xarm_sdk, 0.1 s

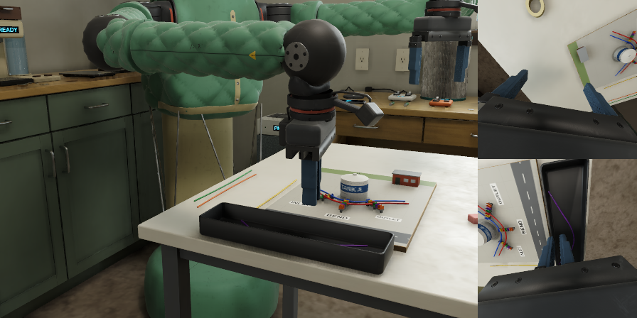R 1043 -173 818, -6 6 -100, 72 -69 -9, 11. L 856 232 960, 0 0 -100, 0 -100 0, 110. Camera 1621 -517 1048, -90 35 -25, 37 93 -1
right.set_servo_cartesian([1043.4, -173.1, 817.8, -175.1, 0.1, 46.1])
right.set_gripper_position(88)
left.set_servo_cartesian([855.9, 232.0, 960.4, -179.9, 0.1, 0.0])
left.set_gripper_position(850)

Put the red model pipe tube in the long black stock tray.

right.set_servo_cartesian([1029.0, -135.6, 825.0, -169.0, 0.1, 53.1])
left.set_servo_cartesian([856.0, 232.2, 960.1, -179.9, 0.0, 0.0])
